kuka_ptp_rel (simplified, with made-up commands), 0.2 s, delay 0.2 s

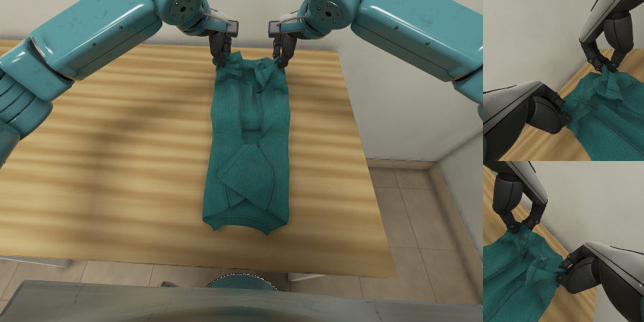R joints 90 26 -75 90 51 -73 55, 629 -67 938, 3 7 -100, 98 18 5, 0, tips 16 46 121, 22 59 126, 4 52 123. L joints 84 24 -66 91 46 -78 50, 630 71 938, 4 -7 -100, -98 19 -5, 0, tips 17 -44 122, 21 -60 125, 5 -58 125. Torso joints 229. Base. Camera 168 3 1267, 51 2 -86, 5 -100 0

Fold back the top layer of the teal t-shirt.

R: PTP_REL {A1 1.51, A2 1.43, A3 -0.61, A4 3.81, A5 0.71, A6 -1.38, A7 2.32}
L: PTP_REL {A1 0.37, A2 1.03, A3 0.40, A4 3.83, A5 -0.02, A6 -2.18, A7 1.89}
L: GRIP(0.0)
